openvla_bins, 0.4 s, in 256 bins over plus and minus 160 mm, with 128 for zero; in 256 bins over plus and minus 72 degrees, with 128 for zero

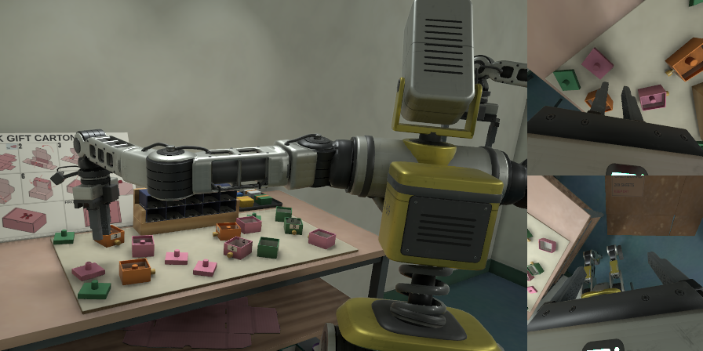R 546 -78 1161, -9 97 23, 99 10 -5, 110. L -377 132 999, 3 98 21, 20 -21 96, 25. Base. Camera 490, 9 -97 -23

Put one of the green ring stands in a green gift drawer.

128 128 128 128 128 128 255 145 150 59 129 113 115 57 128 128 128
